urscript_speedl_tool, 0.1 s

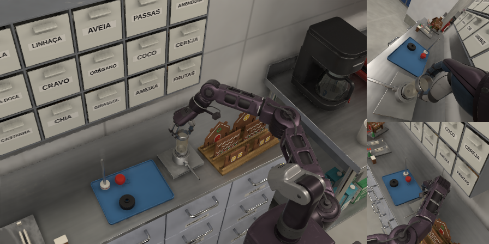R 68 1159 1015, 1 100 0, -94 1 -34, 36, tips 12 14 104, 20 63 105, 5 62 105, -8 36 47, -19 35 43. Base. Camera 1322, 5 73 68, 100 -6 0

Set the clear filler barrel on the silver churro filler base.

speedl(in_tool([0.003, -0.004, 0.000, -0.03, 0.01, 1.76]), a=5)
rq_move(189)
set_thumb([0.000, 0.000, 0.000])
set_index([0.000, 0.000, 0.000])
set_middle([0.000, 0.000, 0.000])
set_ring([0.000, 0.000, 0.000])
set_little([0.000, 0.000, 0.000])
set_base([0.000, 0.000, 0.00])
